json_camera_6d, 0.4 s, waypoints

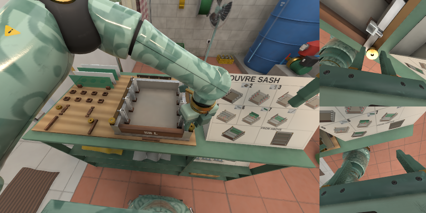R 388 -8 252, 1 65 76, 99 7 -7, 110. L 127 76 424, 0 65 76, 95 -24 20, 35. Base. Head 5 50. Camera 1246, 0 -64 -77
{"right": {"position": [0.388, -0.008, 0.252], "rotation": [0.101, -0.757, 0.646, 0.995, 0.073, -0.070], "gripper": 0.110}, "left": {"position": [0.127, 0.076, 0.424], "rotation": [-0.309, -0.724, 0.616, 0.951, -0.239, 0.196], "gripper": 0.035}, "base": [0.000, 0.000, 0.000], "head": [0.094, 0.871]}

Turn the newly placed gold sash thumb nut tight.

{"right": {"position": [0.388, -0.008, 0.251], "rotation": [0.101, -0.757, 0.645, 0.995, 0.073, -0.070], "gripper": 0.110}, "left": {"position": [0.127, 0.077, 0.423], "rotation": [-0.310, -0.724, 0.617, 0.951, -0.239, 0.197], "gripper": 0.000}, "base": [0.000, 0.000, 0.000], "head": [0.094, 0.871]}
